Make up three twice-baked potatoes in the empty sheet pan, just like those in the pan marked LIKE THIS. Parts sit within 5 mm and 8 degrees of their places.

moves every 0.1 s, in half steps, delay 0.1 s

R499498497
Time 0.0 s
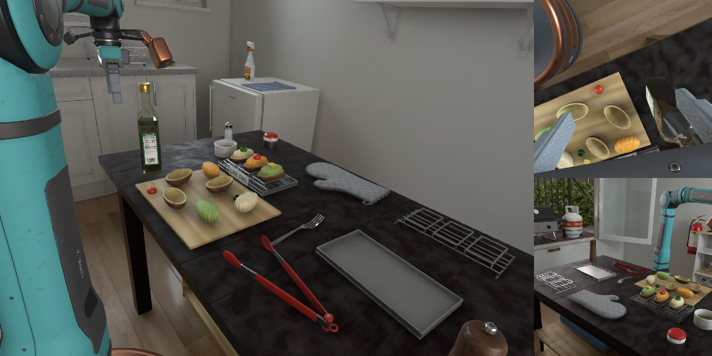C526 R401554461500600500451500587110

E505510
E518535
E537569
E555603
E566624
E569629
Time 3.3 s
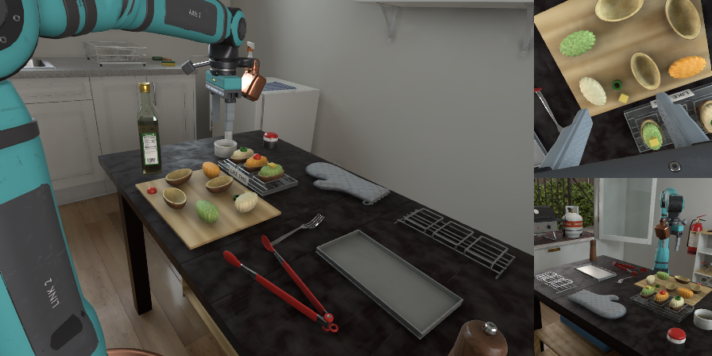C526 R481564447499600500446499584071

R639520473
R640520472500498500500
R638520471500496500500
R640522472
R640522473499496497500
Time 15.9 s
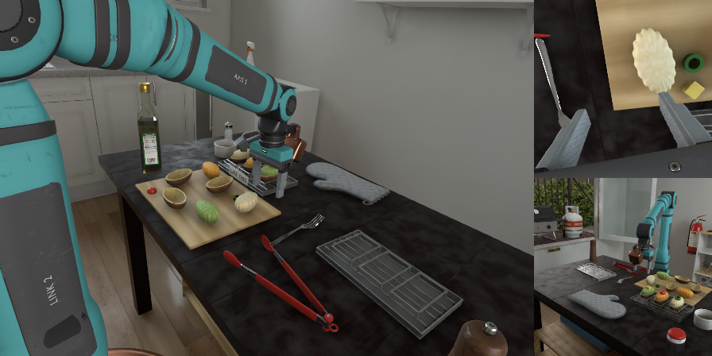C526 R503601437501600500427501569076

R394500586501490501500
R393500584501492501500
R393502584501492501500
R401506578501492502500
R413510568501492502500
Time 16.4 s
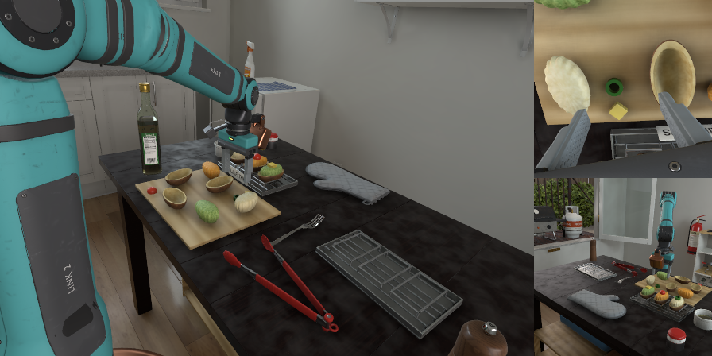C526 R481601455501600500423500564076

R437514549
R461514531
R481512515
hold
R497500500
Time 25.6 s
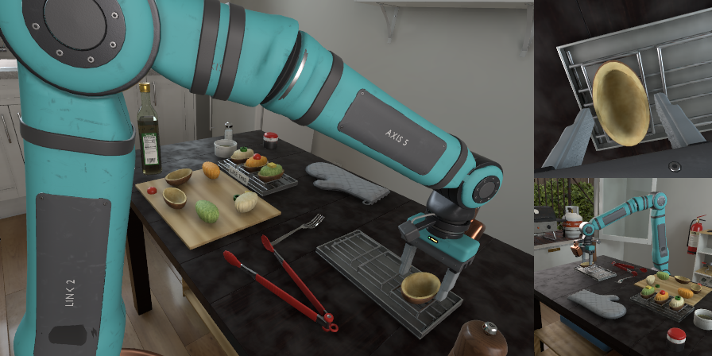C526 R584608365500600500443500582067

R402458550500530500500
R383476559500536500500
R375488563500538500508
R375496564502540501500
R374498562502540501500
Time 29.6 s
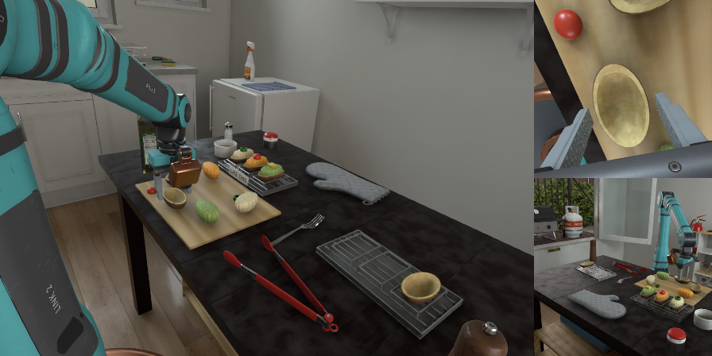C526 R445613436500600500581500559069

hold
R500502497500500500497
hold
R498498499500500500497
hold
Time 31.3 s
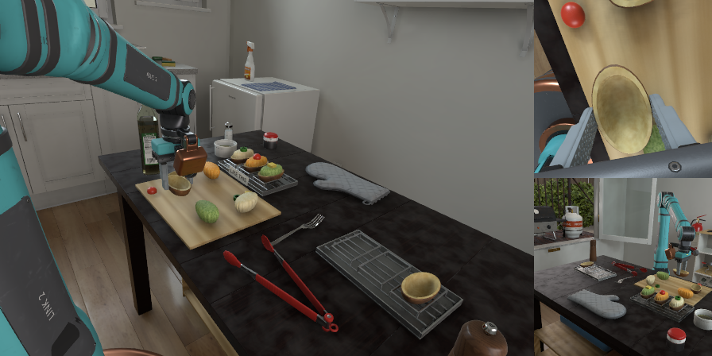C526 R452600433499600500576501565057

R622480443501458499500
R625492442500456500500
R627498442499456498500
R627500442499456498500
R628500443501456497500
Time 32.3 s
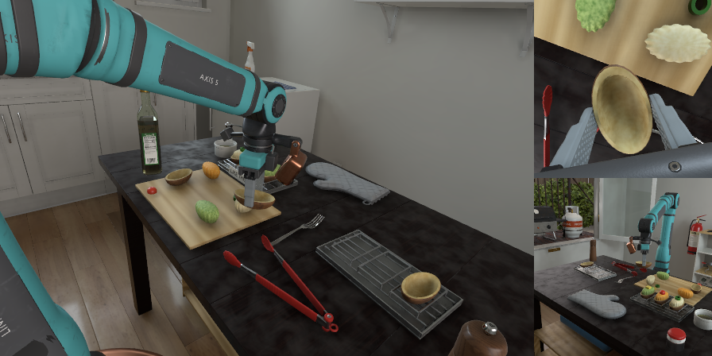C526 R505596410499600501521500598057

R628498442500456498500
R628500441500456498500
R627500441500456498500
R629500442500456496500
R627500444498456498500
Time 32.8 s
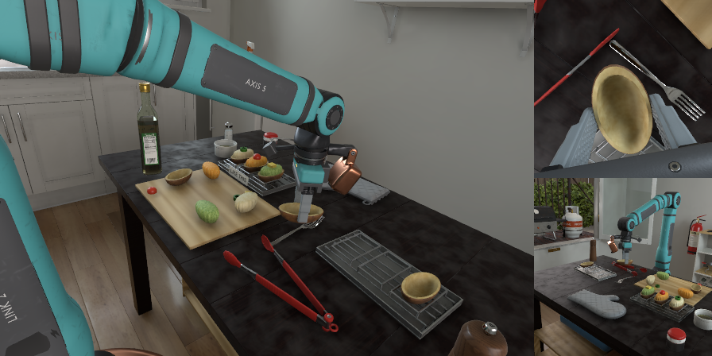C526 R532596398498600501489499599057

R627500444498454498500
R629502443498454498500
R628504443501454498500
R621512446501458498500
R609522451499462497500
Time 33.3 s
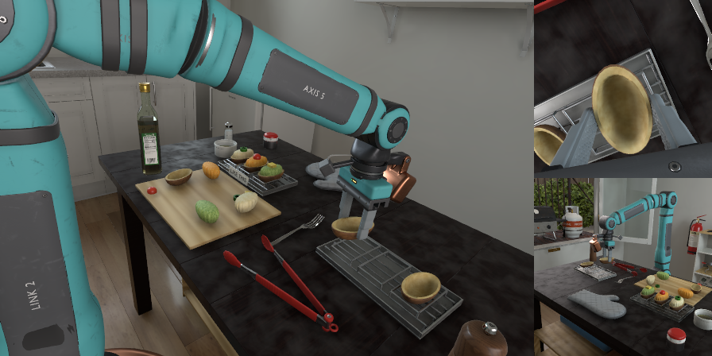C526 R559597386499600500457499590057

R583530462498472499500
R551530477498482499500
R524524489
R508514496
hold
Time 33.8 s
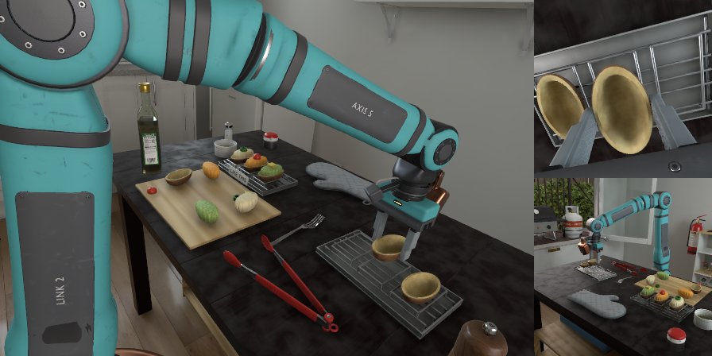C526 R573603380499600500443500582057

hold
hold
R497510500501498498500
R496524499
R496536499
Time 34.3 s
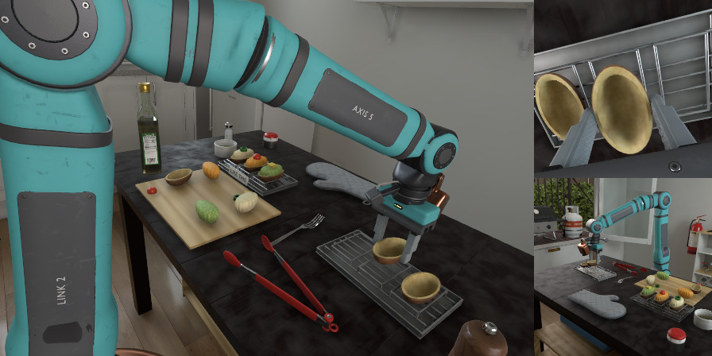C526 R573605380500600500442500582057

R497538498
R498534499
R498526499
R498514499
R498506499500500500510
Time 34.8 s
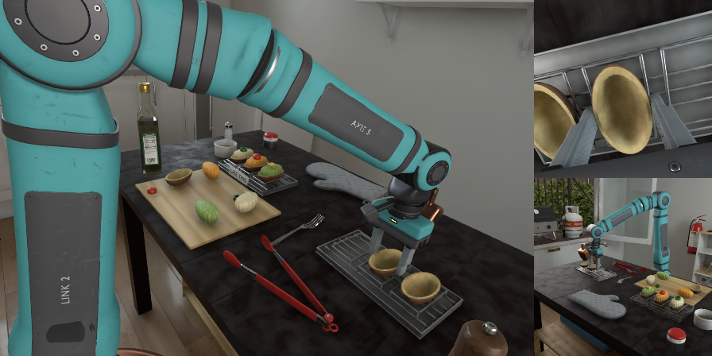C526 R573612380500600500442500582057

hold
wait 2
R497496500
R497486500
R496472502
R483452510500498500500
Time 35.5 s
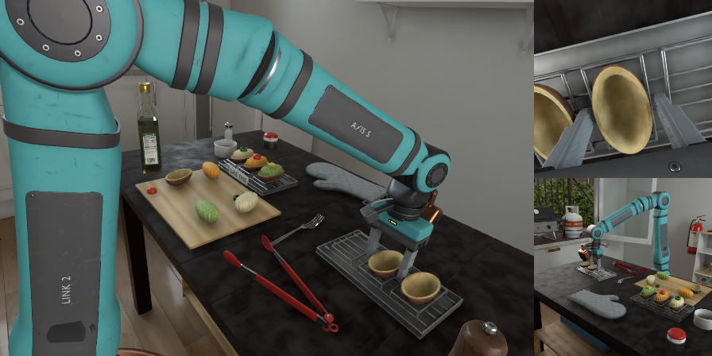C526 R573612380500600500442500582067

R464440523500496500500
R433444543500492500500
R407458561500490500500
R388478574500490500500
R382490578500490500508
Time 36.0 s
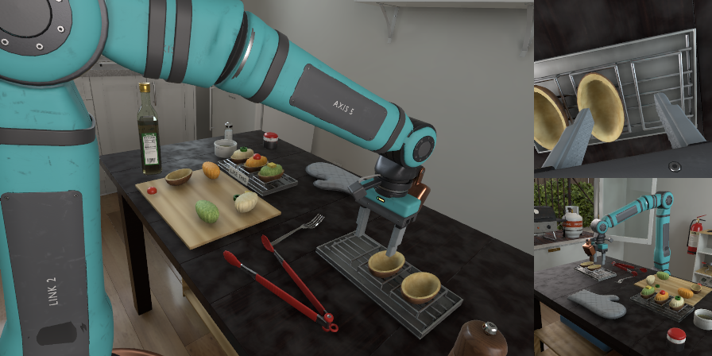C526 R561602388500600500438500579067

R379496578500490500500
R380498578502488501500
R380498577502488501500
R382498578502488501500
R381498578501490501500
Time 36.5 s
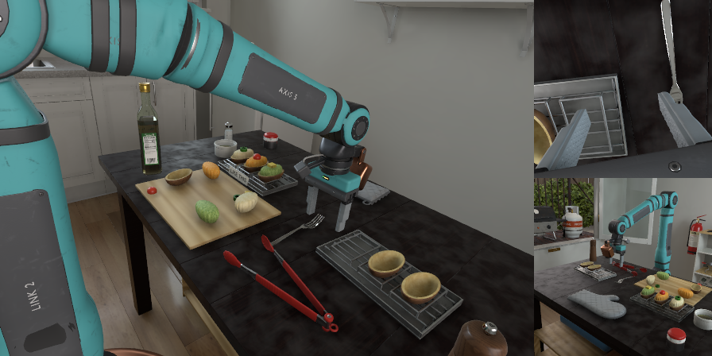C526 R536601404500600500432501574075

R381498577501490501500
R381498577501490501500
R383498578501488501500
R382498579501488501500
R381500578501488501500
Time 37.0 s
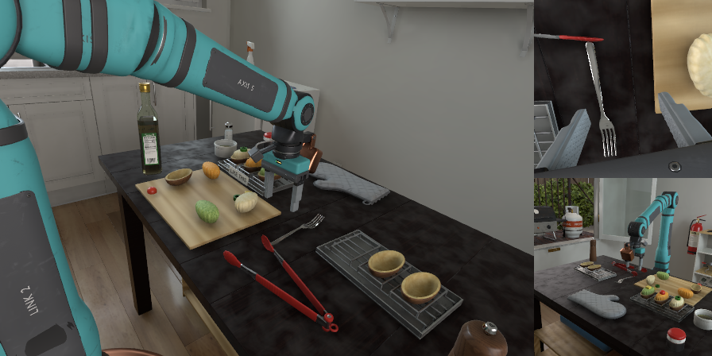C526 R512601421501600500426501568075

R381500577501490501500
R381500577501490502500
R380498578501490502500
R380498578501488502500
R380498577501488502500
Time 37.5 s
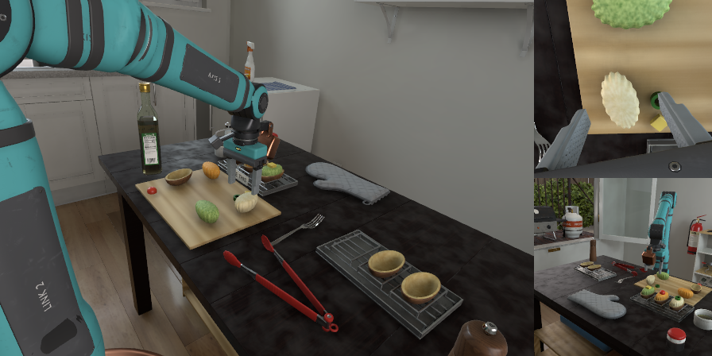C526 R487601438501600500421501562075

R381498578501490502500
R381498578501490502500
R381498577500490503500
R381500578501488502500
R384502578501488502500
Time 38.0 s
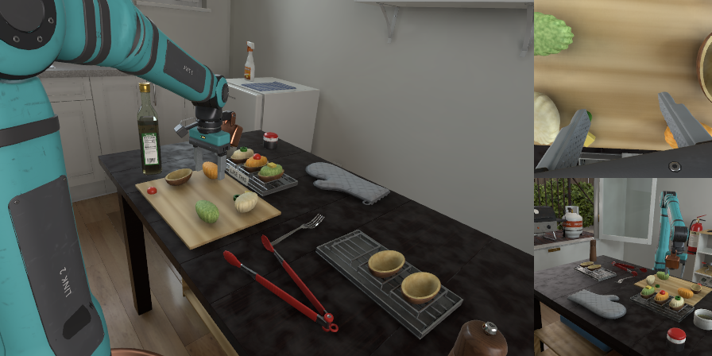C526 R461601455501600500416501555075

R392506572501490502500
R405510563501492502500
R430514546501494502500
R456514528
R479510512
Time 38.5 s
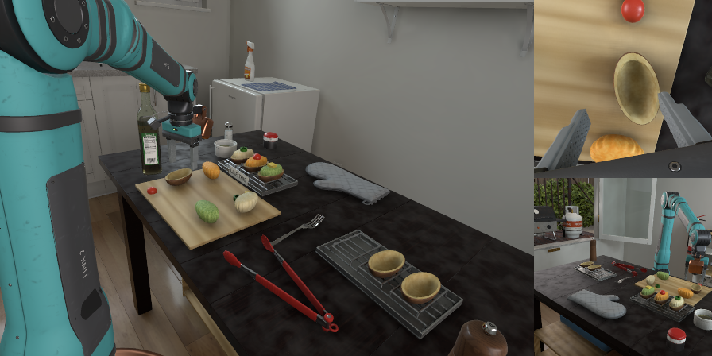C526 R441603468501600500413501549075

hold
hold
hold
R499498498
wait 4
R500510496
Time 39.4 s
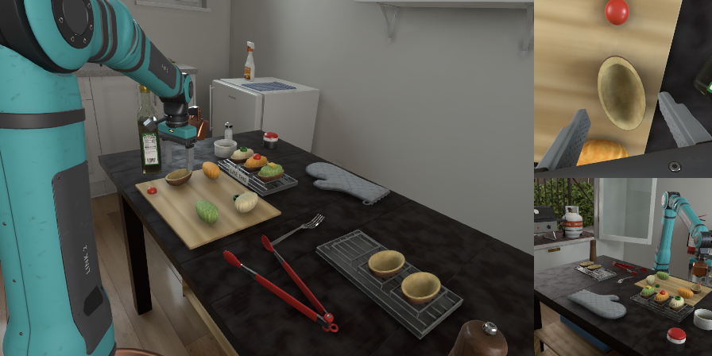C526 R440604469500600500413500549075

R500524496500500500497
R500538496
R501542497500500500497
R499536498
R499526498500500500497
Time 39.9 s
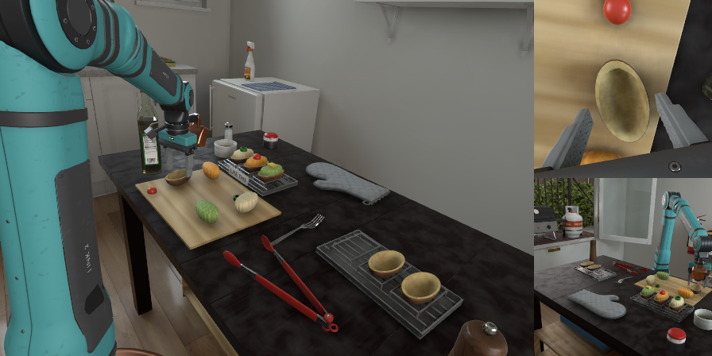C526 R440612469500600500413500549070

R499516498
R501508497500500500497
hold
hold
R498498497500500500497
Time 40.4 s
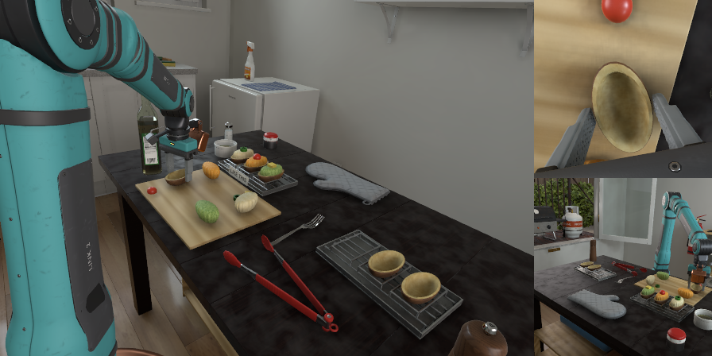C526 R440614469500600500413500549064

hold
R499498498500500500497
R499496498
R499496498500500500497
hold
R499496498
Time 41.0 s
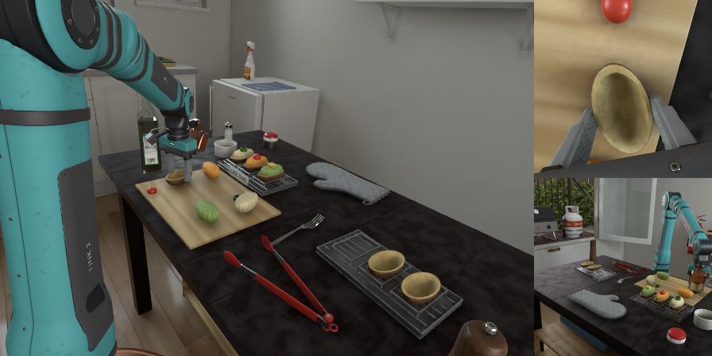C526 R440614469500600500413500549058

R499486498
R501470497
R508444493
R520422487502502499500
R547416469502504499500
R578426451500508500500
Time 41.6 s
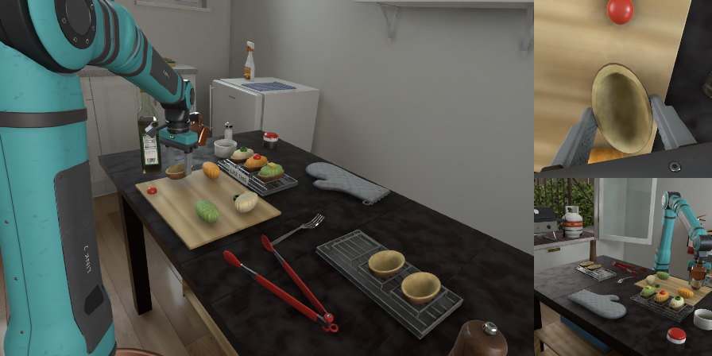C526 R442605468500600500413500549057

R602450437500510500500
R615472430500512500500
R618488428500512500500
R620494424499512498500
R621498425499512498500
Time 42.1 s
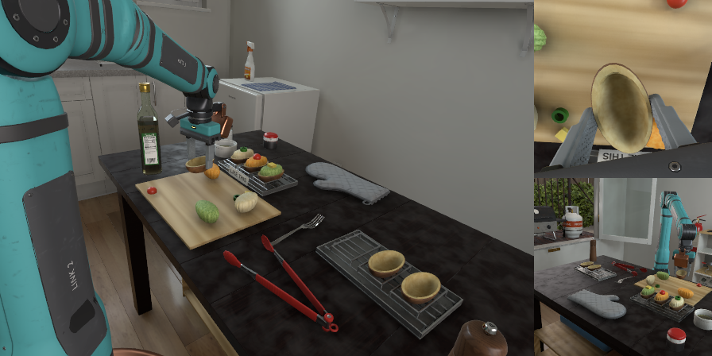C526 R463597455499600500417499556057

R620498424499512498500
R621500426499514498500
R621498425499514498500
R621498424500514497500
R622498425500512497500
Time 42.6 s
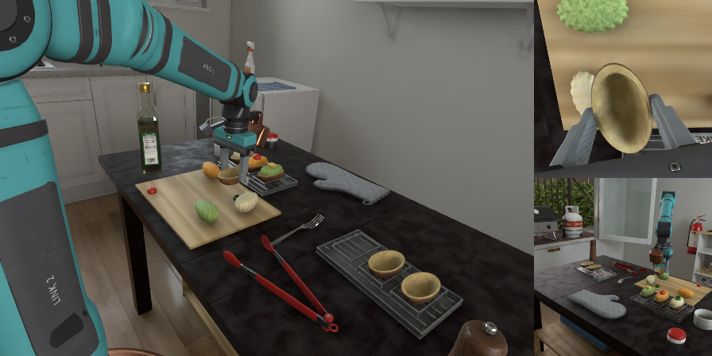C526 R489597440499600500423499564057

R621498427500512497500
R622500427499512498500
R623498427499512499500
R623500426499512499500
R621498426499512499500
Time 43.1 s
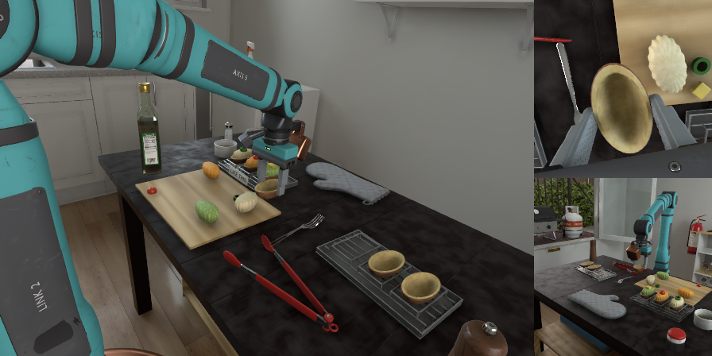C526 R515597424499600500429499571057

R621500426499512499500
R620498426499512499500
R620500426499514499500
R622502426500514497500
R620508427500512497500
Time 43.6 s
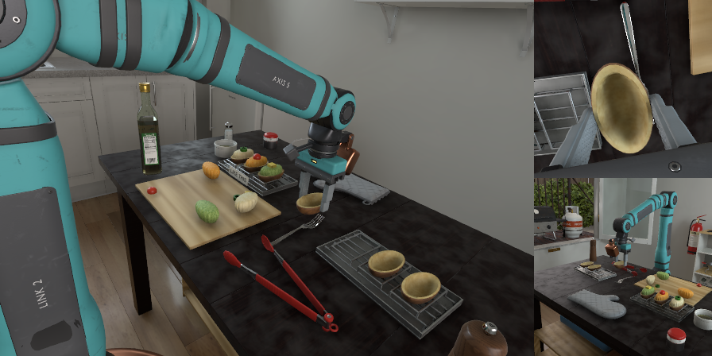C526 R540597409499600500436499577057

R611516433500510497500
R593526443498510499500
R563530460
R537530477
R514518491
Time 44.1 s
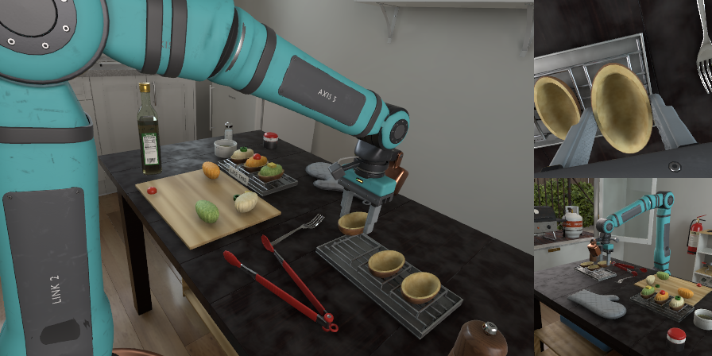C526 R561601397499600500442499581057

hold
hold
hold
R500512500
R500526500
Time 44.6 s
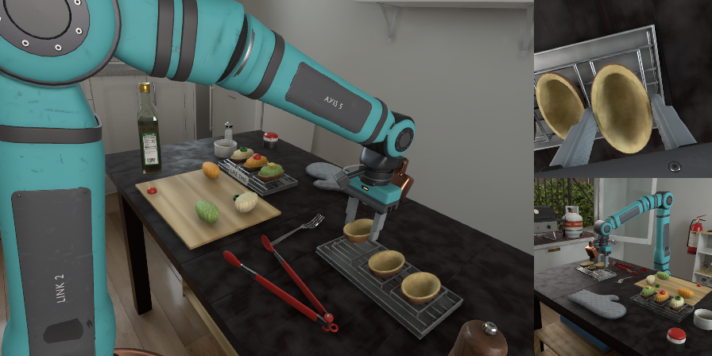C526 R562603396500600500442500581057

R500538500500502500500
R497540500
R497534500
R498526499
R498514499
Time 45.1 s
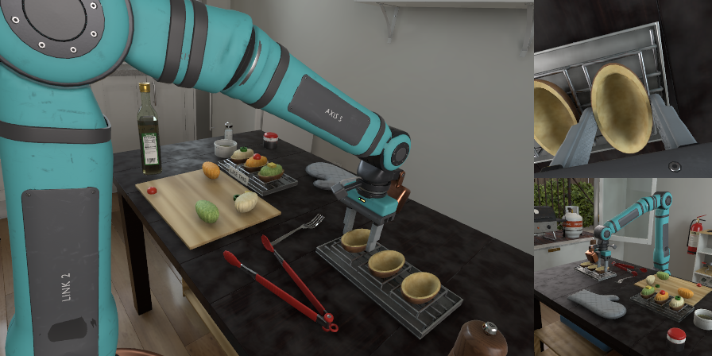C526 R562611397500600500443500582057

R498506499500500500510
hold
hold
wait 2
R498488499
R496474499
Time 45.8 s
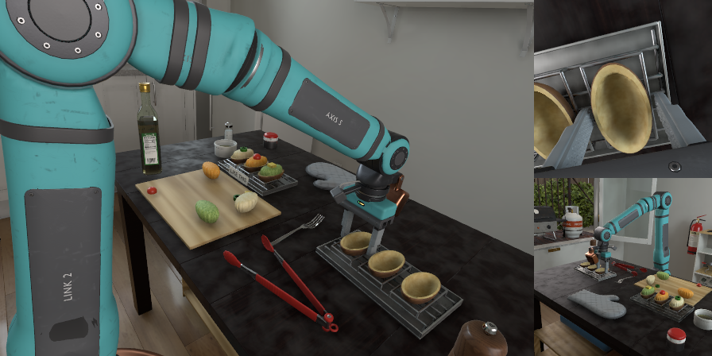C526 R562612397500600500443500582067

R484450501500506500500
R468434507500514500500
R441436515500526500500
R416452522500538500500
R401472524500544500500
